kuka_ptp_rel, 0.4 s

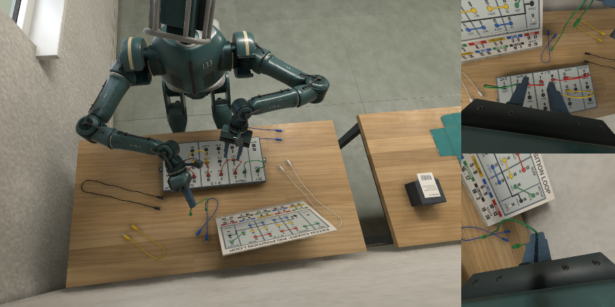R joints 88 31 -82 101 40 -61 -13, 617 -38 287, 81 29 -50, 55 -9 83, 3. L joints 103 48 -86 124 80 -80 58, 445 125 273, 47 -17 -87, -35 -94 -1, 38. Torso joints 368. Base. Camera 782 43 1243, -33 8 -94, 11 99 4

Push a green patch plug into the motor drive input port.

R: GRIP(6.3)
